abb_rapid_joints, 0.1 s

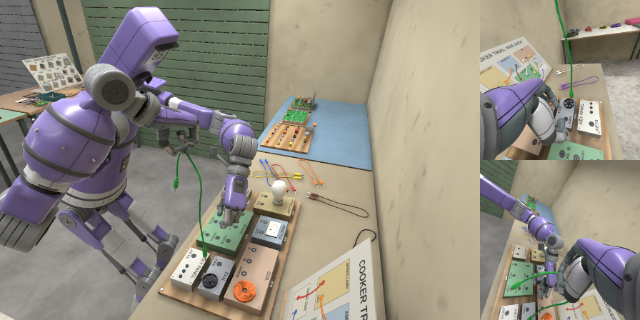R joints 106 75 -29 114 114 -90 -4, 398 -258 390, 12 10 -99, 62 77 15, 0, tips 18 39 107, 19 52 108, 6 45 63, -10 43 56. L joints 105 1 -75 75 91 -62 6, 461 -214 151, -35 -14 -93, -38 93 0, 14, tips 17 -27 107, 18 -67 108, 6 -43 74, -10 -40 66. Torso joints 400. Base. Camera 622 -775 694, -16 85 -50, 98 19 1
T_ROB_R: MoveAbsJ [106.5,74.9,-28.8,114.4,113.6,-89.9,-4.0], vmax, fine, tool0;
T_ROB_R: g_MoveTo 0.0;
T_ROB_R: Set_thumb [17.8,39.1,106.6];
T_ROB_R: Set_index [19.0,51.7,108.4];
T_ROB_R: Set_middle [6.4,44.6,62.8];
T_ROB_R: Set_ring [-10.1,42.8,55.6];
T_ROB_L: MoveAbsJ [105.0,1.5,-74.6,74.6,91.1,-62.3,6.4], vmax, fine, tool0;
T_ROB_L: g_MoveTo 13.6;
T_ROB_L: Set_thumb [17.2,-26.7,106.6];
T_ROB_L: Set_index [17.7,-67.4,107.8];
T_ROB_L: Set_middle [6.1,-43.3,74.3];
T_ROB_L: Set_ring [-9.8,-40.3,66.4];
Set_torso [399.7];
Set_base [0.0,0.0,0.0];

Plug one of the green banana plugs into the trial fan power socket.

T_ROB_R: MoveAbsJ [107.4,73.9,-28.6,116.2,114.2,-90.0,-1.9], vmax, fine, tool0;
T_ROB_R: Set_thumb [17.8,44.1,103.6];
T_ROB_R: Set_index [20.0,46.7,105.4];
T_ROB_R: Set_middle [6.4,44.6,62.7];
T_ROB_R: Set_ring [-10.1,42.8,55.5];
T_ROB_L: MoveAbsJ [106.1,-2.6,-77.9,68.2,94.5,-59.2,2.0], vmax, fine, tool0;
T_ROB_L: g_MoveTo 13.4;
T_ROB_L: Set_thumb [17.3,-26.5,106.7];
T_ROB_L: Set_index [17.7,-67.5,107.9];
T_ROB_L: Set_middle [6.8,-43.4,74.1];
T_ROB_L: Set_ring [-9.8,-40.3,66.2];
